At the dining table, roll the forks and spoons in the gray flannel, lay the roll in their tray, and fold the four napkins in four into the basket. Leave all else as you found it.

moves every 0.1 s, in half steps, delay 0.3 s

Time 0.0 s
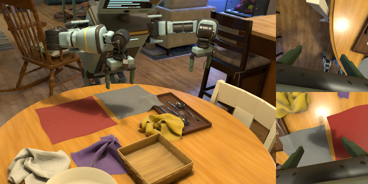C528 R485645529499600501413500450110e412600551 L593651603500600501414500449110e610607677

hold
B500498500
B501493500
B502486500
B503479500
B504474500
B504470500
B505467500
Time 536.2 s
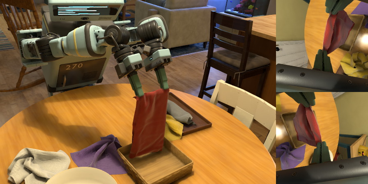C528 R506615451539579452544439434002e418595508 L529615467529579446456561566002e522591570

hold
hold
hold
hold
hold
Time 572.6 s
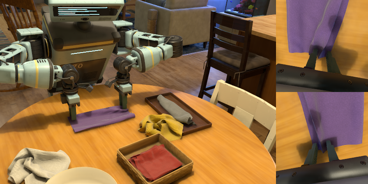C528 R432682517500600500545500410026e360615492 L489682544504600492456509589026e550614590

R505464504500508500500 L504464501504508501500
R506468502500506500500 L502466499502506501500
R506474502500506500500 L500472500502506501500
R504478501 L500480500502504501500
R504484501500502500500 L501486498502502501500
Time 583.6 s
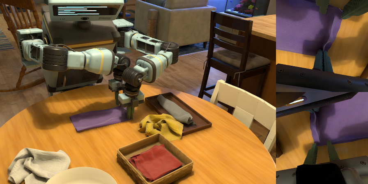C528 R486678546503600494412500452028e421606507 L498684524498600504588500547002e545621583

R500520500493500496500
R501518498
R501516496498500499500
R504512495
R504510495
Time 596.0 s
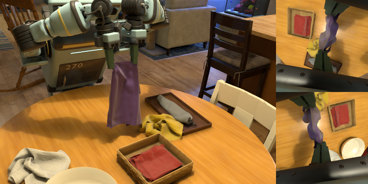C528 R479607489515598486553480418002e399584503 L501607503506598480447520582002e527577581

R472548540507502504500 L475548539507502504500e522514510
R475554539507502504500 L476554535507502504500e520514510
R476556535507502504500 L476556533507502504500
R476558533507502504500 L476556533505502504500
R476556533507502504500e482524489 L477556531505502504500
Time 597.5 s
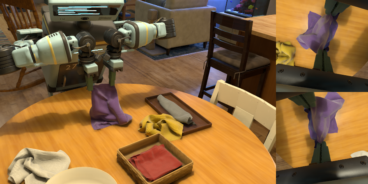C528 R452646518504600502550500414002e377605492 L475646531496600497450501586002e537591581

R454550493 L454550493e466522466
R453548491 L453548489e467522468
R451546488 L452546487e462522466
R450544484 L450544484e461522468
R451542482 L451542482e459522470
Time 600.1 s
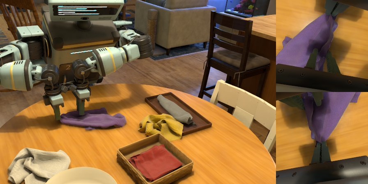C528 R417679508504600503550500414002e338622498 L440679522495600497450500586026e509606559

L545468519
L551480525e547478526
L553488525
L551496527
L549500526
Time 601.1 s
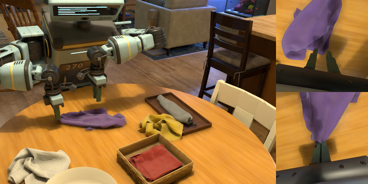C528 R417679508504600503550500414002e338622498 L459665531500600500450500586026e526598570

L502502501
hold
hold
L499512502500498500500
L498526501
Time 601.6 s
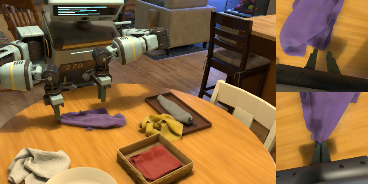C528 R417679508504600503550500414002e338622498 L464667534500600500450500586026e530599572

L495536503500496500500e494514492
L495542503e494514492
L498544501500496500500e496516493
L498544499
L500538500
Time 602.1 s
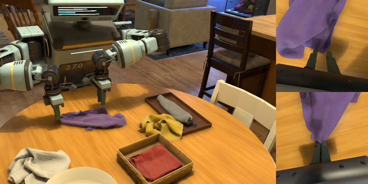C528 R418679508504600503550500414002e338622498 L463673535500600500448500585026e530602571

L500534500
L500524500
L500518500
L500510500
hold
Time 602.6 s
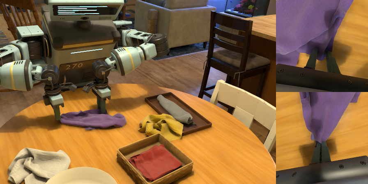C528 R418679508504600503550500414002e338622498 L463683535500600500447500585026e529607570

hold
L500508500500500500495
hold
L500508500500500500495
hold
L501508498498500499495
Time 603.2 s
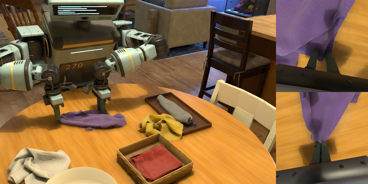C528 R417679509504600503550500414002e338622498 L463684535500600500447500585021e529608569

hold
L502508499500498500497
hold
L502508501501500498497
hold
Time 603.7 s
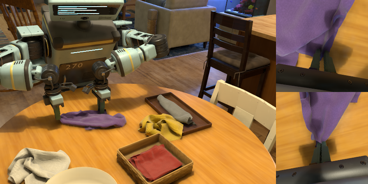C528 R417679509504600503550500414002e338622498 L463684535500600500447500585012e529608569

L499508502500500500497
hold
hold
hold
hold
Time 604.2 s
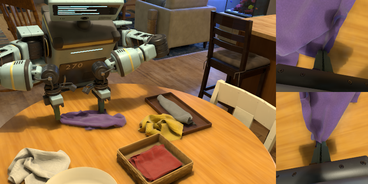C528 R417679508504600503550500414002e338622498 L463684535500600500447500584002e529608569

L501508502502500501504
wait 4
R502490501 L503490503
R504478499497500503500 L507470504500502500500
R508468500496500505500 L509448505
R510460503498500506500 L515438506500502500500e510460517
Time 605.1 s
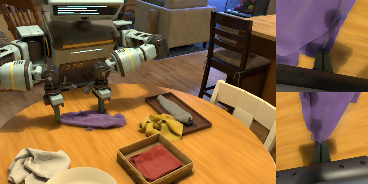C528 R417679508504600503550500414002e338622498 L463684535500600500446500584002e529608569

R512454503500500506500 L517432507502502501500
R513450504503500505500 L519432507506502502500
R518446503505500505500 L523434508505502504500
R519446505505500504500e531468492 L526438509507502504500
R523442506507500504500 L530438511507502504500
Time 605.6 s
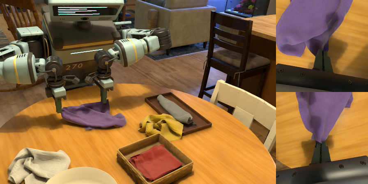C528 R420668509500600501550501414002e343618496 L466669536499600500448499585002e532600573

R523440506507500504500 L530438511508500502500
R524438505507500504500 L530440511508500502500
R523438506507500504500 L530440511507502504500e515476527
R523436506507500504500 L531438509507502504500e513476527
R523436506505498504500e533462501 L528436510507500504500e510476524
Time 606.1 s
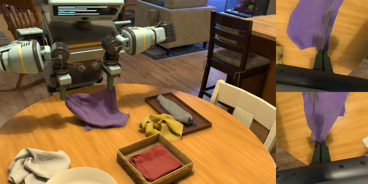C528 R426653510496600507550508414002e351610494 L474652539496600507449492586002e537594580

R519438507505498504500e528450506 L526436509507500504500
R517438507507500504500e524446509 L522436510505500504500
R517436507507500504500e524454509 L522436510506500502500
R517436507505500504500 L523436508506500502500
R515434506505500504500 L523434508505500504500
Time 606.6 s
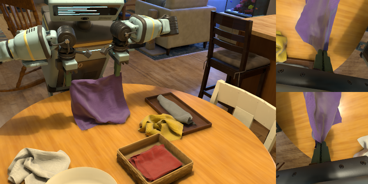C528 R431636512492599513550515415002e360600494 L482635541492599513450485585002e541588587

R515434504505500504500 L520434510507500504500
R515436506505500504500 L518436509507500504500
R513438506505500504500 L518438509506500502500e493476510
R511444505506500502500 L516444509506502502500e491474510
R507450504504500501500e515466514 L512452508
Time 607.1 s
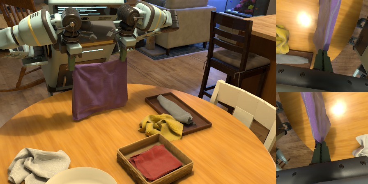C528 R435620513490598518550520416002e368590496 L487619544489598517450480584002e541583591

R506462502503500503500e510464517 L509464505504500501500
R504472501e506468516 L507472504
R502486501 L506486502
hold
hold
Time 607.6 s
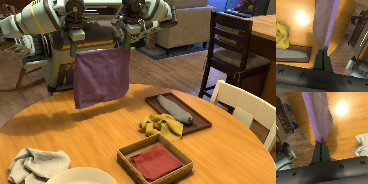C528 R438605515487597522549526417002e374582499 L491605546487597522451475583002e539578593

R500500500
hold
hold
hold
hold
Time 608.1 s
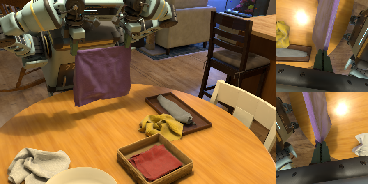C528 R439604515487597522549526417002e374580501 L491604546487597522451475583002e539577593

hold
hold
hold
hold
hold
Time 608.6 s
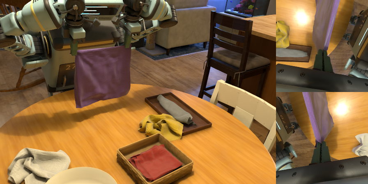C528 R439604515487597522549525417002e374580501 L491604546487597522451475583002e539577593

hold
hold
hold
hold
hold
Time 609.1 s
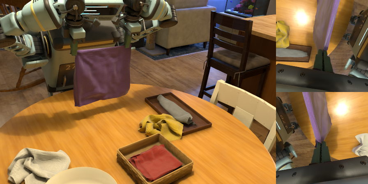C528 R439604515487597522549525417002e374580501 L491604546487597522451475583002e539577593

hold
hold
hold
hold
hold
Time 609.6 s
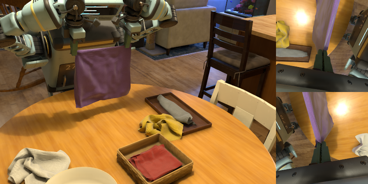C528 R439604515487597522549525417002e374580501 L491604546487597522451475583002e539577593

hold
hold
hold
hold
hold
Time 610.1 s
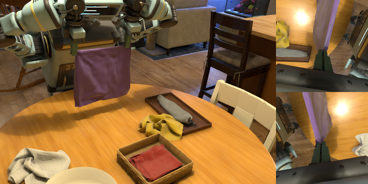C528 R439604515487597522549525417002e374580501 L491604546487597522451475583002e539577593

hold
hold
hold
hold
hold
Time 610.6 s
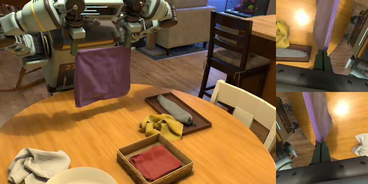C528 R439604515487597522549525417002e374580501 L491604546487597522451475583002e539577593

R491506510502500501500 L493506510504500501500
R480514519505500504500 L484514520505500504500
R472524527507500504500 L475522528507500504500
R471530529509500505500 L472528532507500504500
R474538526510500507500 L477538529509500505500
R481546517510500507500 L484546520510500507500
R493552504e486522490 L494552507e511524497
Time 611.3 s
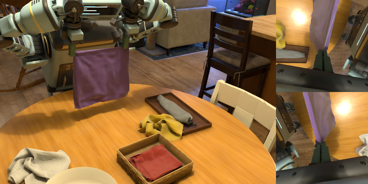C528 R435606518486596525549529418002e371582500 L488606549485596525451471583002e540578594

R502554492e492520492 L504554495e509522496
R506550485 L511552484e508522494
R510548478496500499500 L515548477498500499500
R517544469 L519544470497500497500
R519540462495500496500 L520540464495500496500
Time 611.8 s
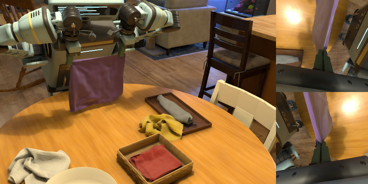C528 R432618522482593531548536420002e367588497 L484618553482594530453465581002e543584593

R522536458495500496500 L521536460495500496500
R522534458495500496500 L524534459495500496500
R522534458494500498500 L524534459495500496500
R524534459492500498500e513508497 L523536461495500496500e497512489
R523536461493500496500 L523536461493500496500
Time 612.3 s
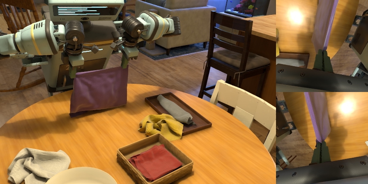C528 R436630514484595528548532418002e369594495 L489630545484595528452468582002e544590590

R521536460493500496500 L523536461493500496500
R522536458493500496500 L523536461493500496500
R523536456491500495500 L524536459493500496500
R522536458491500495500 L524536459493500496500
R524536459493500496500 L524536459493500496500
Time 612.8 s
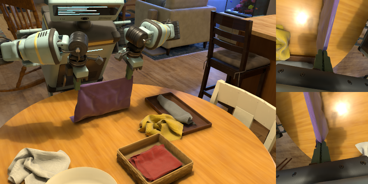C528 R442639504487596523549527417002e373597494 L495639535486596523451473583002e544594587

R524534459493500496500e517510499 L524536459491500495500e493508488
R524534457491500495500e519506499 L524534457491500493500
R523530455491500495500 L526530458491500493500
R523530455491500495500 L524530457491500495500
R522532458491500495500 L524532459491500495500
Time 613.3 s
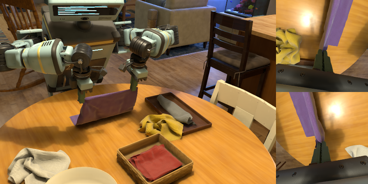C528 R448648493491598517550520415002e377602493 L501648525490598517450480584002e542599584

R520536466491500495500 L520536466491500495500
R512536480489500495500 L512536479491500495500
R504534493489500495500 L504536493491500493500
R498528501491500495500 L499528502491500493500
R497520503495500496500 L498520506493500496500
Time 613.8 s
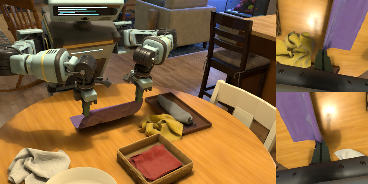C528 R454657483495599510550511414002e381605492 L507657514494599509450489586002e540603580

R499510504 L499512504
R499504502
L500500500
hold
R498500501 L499500502
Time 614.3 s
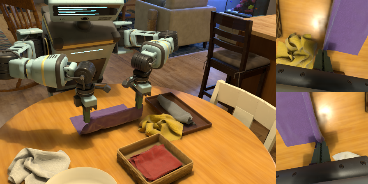C528 R455664483498600503551504414002e379608492 L508664514498600503449497586002e542605581

R493500509498500499500 L495500509
R487500517e481492501 L488500520498500499500e506488510
R482502526497498497500 L482502528497498497500
R479504531 L480502534497498497500
R477504531496498499500 L478504535496498499500
R476506533 L478506535498498499500
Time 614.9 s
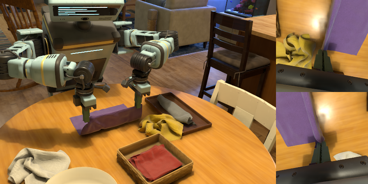C528 R453664484499600503551503414002e377608491 L506664516498600502449497586002e543605582

R476506533 L478508535
R476508533500500500500 L476508535
R476510533 L476510535
R476512533e479496500 L478512535
R476514533 L478514535
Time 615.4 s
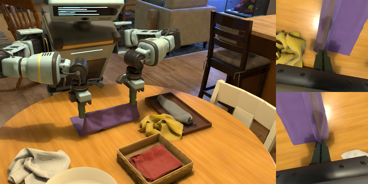C528 R448665492500600500552500415002e370608491 L501665524500600500448500585002e546604587

R479516531 L478516535
R477520531 L478518533e501500502
R477520529 L479520531e501498502
R479522530 L481522530
R482524528 L484524529
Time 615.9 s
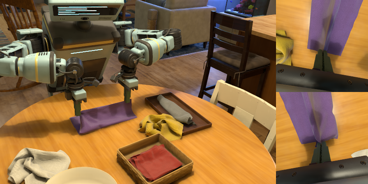C528 R441668502500600500552500415002e364608492 L493668534500600500448500585002e548605588

R485522523 L487524525
R488520520 L488520520
R490516514 L491516516
R493512509 L493512510
R496508505 L496506505
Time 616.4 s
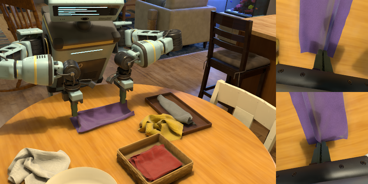C528 R436674509500600500552500414002e361611492 L488674542499600500448500585002e548606589

L499502502
hold
hold
hold
R497502503 L499504502
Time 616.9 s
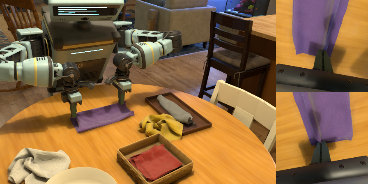C528 R435677512500600500552500415002e360613492 L487677544499600500448500585002e548607589

R494508507 L498508506
R494514507 L496512507
R496516505 L498516506
R499516502 L499518502
R500514500 L502516501
R501512498 L502512499
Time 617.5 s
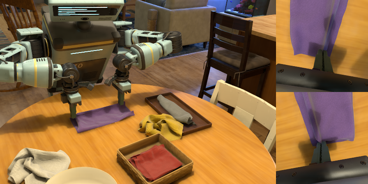C528 R434679513500600500552500415002e360614492 L486678545499600500448500585002e549608588

R501508498 L501508498
R501504498
hold
hold
R498500499500500500528 L502502501501500498528
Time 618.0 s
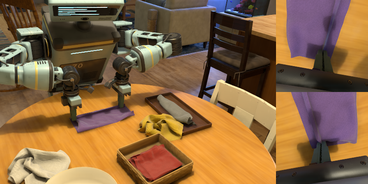C528 R434682513500600500552500415002e360616492 L486682545499600500448500585002e549610588

hold
R500500500
hold
hold
hold
hold
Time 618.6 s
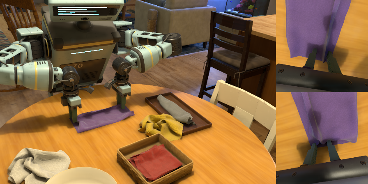C528 R434682513500600500552500415030e360616492 L486682545500600501448500585030e548610588

R497492503500502500500e498488501 L497492503500502500500
R495484509500504500500 L496484507500504500500
R499474510500510500500 L496474505498510499500
R502470507500514500500 L501470502500514500500
R507464504500514500500 L502464501500514500500
R507466504500512500500 L502466499500512500500
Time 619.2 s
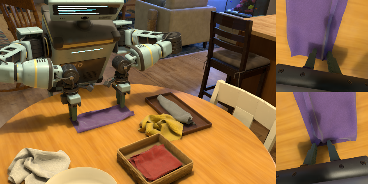C528 R433680514500600500550500413030e360614492 L486680546500600500450500587030e548609588

R507470504500508500500 L502470499500510500500
R507474504500506500500 L502474499500506500500
R505480504500506500500 L502480499500504500500
R504486501 L502486499500504500500
R502494501
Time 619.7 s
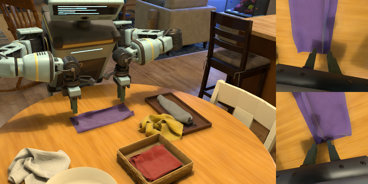C528 R435671515500600500540500409030e361610492 L486671546500600500460500592030e549605590

L500498500
hold
hold
R509496507500510500500 L504496495500508500500
R518492516500520500500 L508492488502518501500e501494502
R529490523500526500500e535484500 L511490484501526502500e501496502
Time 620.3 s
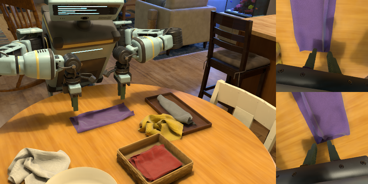C528 R436669516500600500538500408030e362608492 L487669546500600500462500592030e549604590

R532490526499530498500 L511490482501530502500e498496499
R536490527499534498500 L514490481500532500500
R536492527501534498500 L512492480500532500500
R538494527501534498500 L511494482501532502500
R538494527499534498500 L511496484501532502500
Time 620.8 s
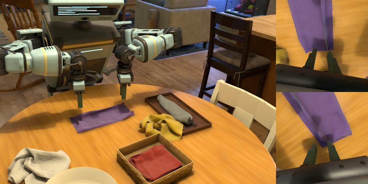C528 R442666521501600499518499402030e369606492 L489666542499600501481499598030e549603590

R538496527498532499500 L513498485500532500500
R539498525500532500500 L511498484500532500500
R539498525501534498500 L511498484500532500500
R539500525499534498500 L508498486502532501500
R539500525499534498500e548486513 L508500486501532502500
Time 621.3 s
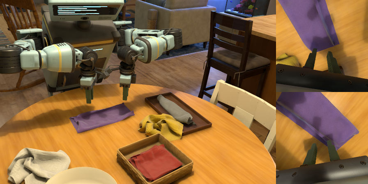C528 R452665528501600498487498401030e382603493 L492665538499600502511498599030e549604590

R541502526501534498500 L508502488499532502500e499504498
R541502526501532498500 L510504488499532502500e499502498
R541504526501532498500 L508504488499534502500e501502498
R543508524501532498500 L508508488499534502500
R543512524501530498500 L507510490500532500500
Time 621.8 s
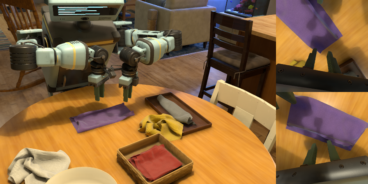C528 R463665535501600497456498410030e395601496 L495665534498600503540498591030e548606589

R542514526499530498500 L507514490500532500500
R542516526499532496500 L507516490499534502500
R543516524501532496500 L505518489499534502500
R541518524501530498500 L505516489499532502500
R537518523501526498500 L504516493499528502500
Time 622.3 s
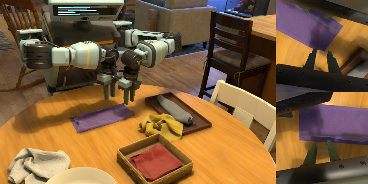C528 R474668542502600496432498426030e408601500 L497668531498600504567499575030e548608587

R532516519501522498500e532504519 L504516495499524502500
R525512513501518498500e524500517 L504512495500518500500e500502500
R518508509500514500500 L501508496500514500500e500498500
R509504505 L501504498
hold
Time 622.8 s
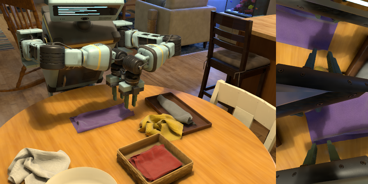C528 R483672547502600496417500444030e419604506 L498672529497600504583500556030e548612587

hold
hold
R501508502 L498508499
R503516503 L497516497
R503524503 L497524497
R501530502 L499530498
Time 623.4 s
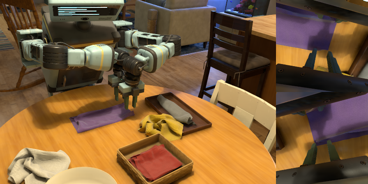C528 R485673549502600495414500449030e421604508 L498673528497600505586500551030e547612586

R499532502 L501532498
R500528500 L500530500
R500526500 L500526500
R500522500 L500522500
R500516500 L500516500
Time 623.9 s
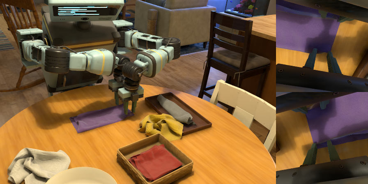C528 R486680549502600495414499449030e423608508 L498680528497600505586500551030e547616585

R500510500 L500512500
R500508500 L500508500
hold
hold
R499508498501500498495 L497508497500500500495
